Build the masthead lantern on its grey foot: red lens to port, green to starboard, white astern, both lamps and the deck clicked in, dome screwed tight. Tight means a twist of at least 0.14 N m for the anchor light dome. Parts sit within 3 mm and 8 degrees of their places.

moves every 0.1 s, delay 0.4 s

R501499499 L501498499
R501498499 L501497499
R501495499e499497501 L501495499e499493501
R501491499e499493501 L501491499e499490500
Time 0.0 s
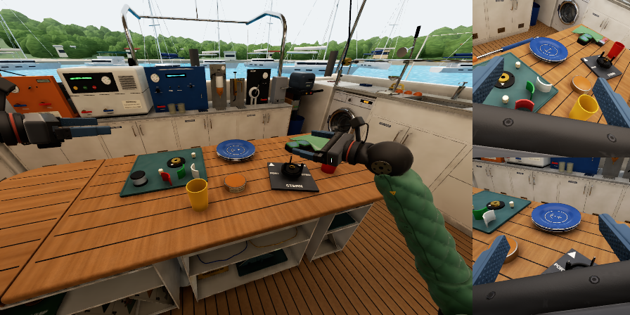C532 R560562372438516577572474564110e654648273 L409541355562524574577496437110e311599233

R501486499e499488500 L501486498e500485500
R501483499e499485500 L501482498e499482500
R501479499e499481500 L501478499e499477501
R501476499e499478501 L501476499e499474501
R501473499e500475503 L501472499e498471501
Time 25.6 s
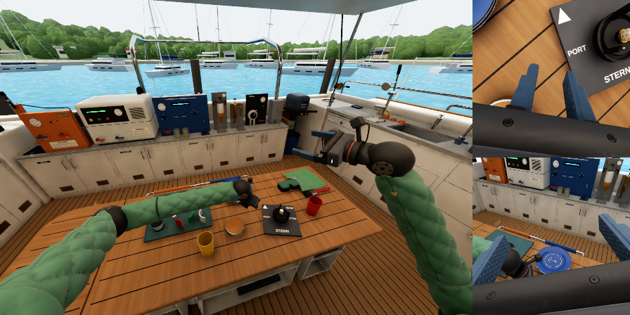C532 R559562370438516577572474564110e653647271 L522674396533589530580490441032e386624335

L434501499491491506500
L432501499491491507500
L433501499491491507500
L434502498492491507500
L435502498492490507500
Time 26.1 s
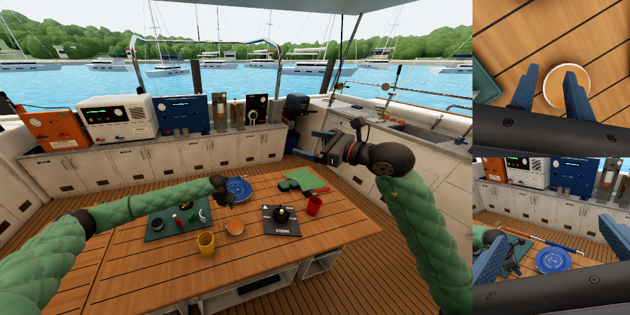C532 R559562370438516577572474564110e653648271 L488675396520596518589490456032e366618326

L441502498493491506500
L453506499495493505500
L466511499496495504500
L481514499
L492513499499499502500
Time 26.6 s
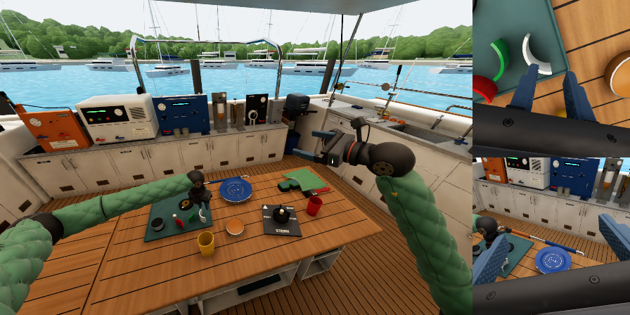C532 R559562371438516577572474564110e654648271 L454677396506600506596495473032e350610317

L499508499500500501500
hold
hold
hold
hold
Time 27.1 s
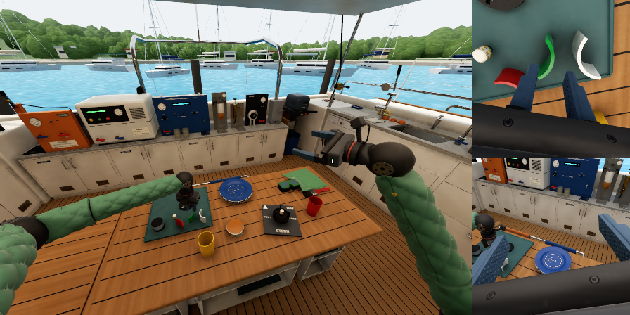C532 R559562371438516577572474564110e654648271 L439683396501600500598499481032e346609312

hold
hold
L501499499
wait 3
L499503500
L499509500
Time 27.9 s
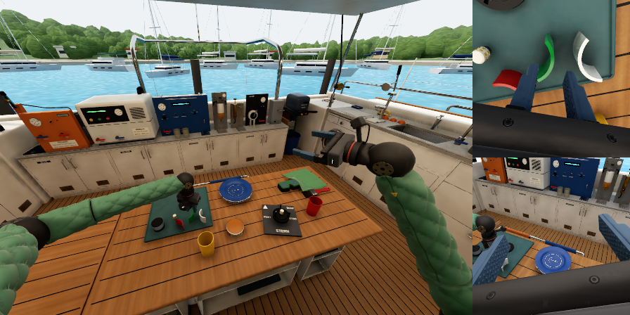C532 R559562371438516577572474564110e654648271 L440683396500600500598500481032e346610312

L500518499
L500523499
L499522499
L499514499
L500505499
L500501499
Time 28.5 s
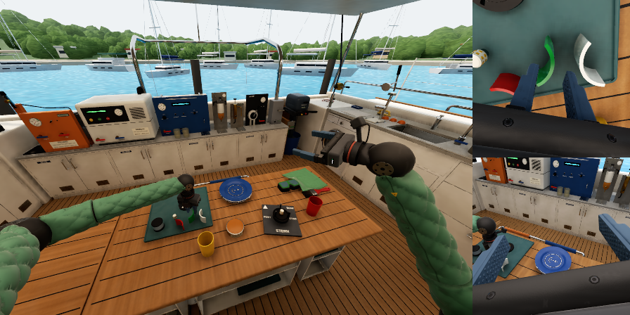C532 R559562371438516577572474564110e654648271 L439687396500600500598500481032e347611312

hold
L500499499500500500469
L500499499
hold
L500499499
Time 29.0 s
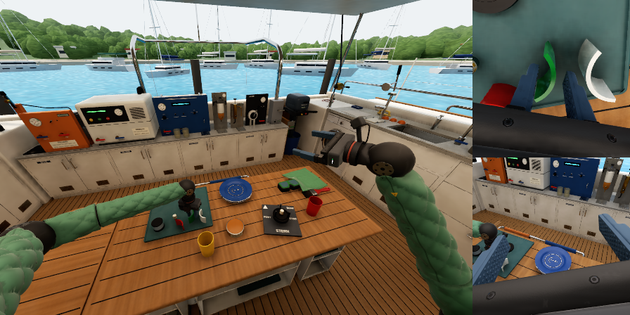C532 R559562371438516577572474564110e654648271 L439695396500600500598500481032e348614312

hold
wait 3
L500492499
L500483499
L500468499
L501457499
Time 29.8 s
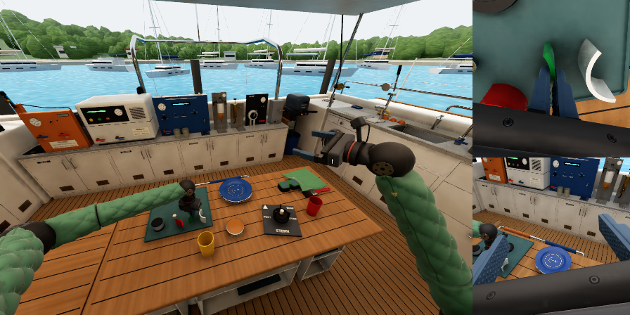C532 R559562371438516577572474564110e654648271 L439695396500600500598500481005e348614312

L509455500500499500500
L520462500500497500500e510490518
L539473501500494500500
L553484502499492500500
L564492502499491500500
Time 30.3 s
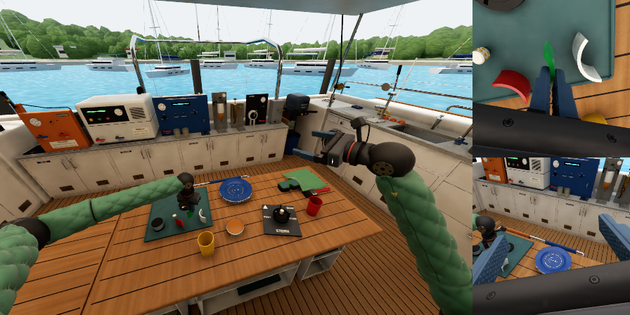C532 R559562370438516577572474564110e654648271 L440681396500600500598500481005e346610312

L567493502500490500500
L567493501501490500500
L567493501501490500500
L566493501501490500500
L567493501500490500500
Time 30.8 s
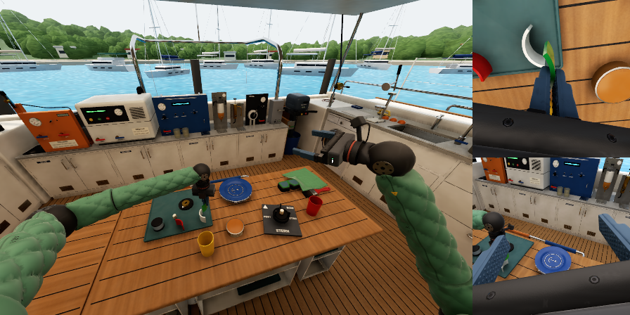C532 R559562371438516577572474564110e654647271 L464671397500600499600500493005e357610324

L566493501500490500500
L568493502501490499500
L566493502501490499500
L568493501500489500500
L567493501500489500500
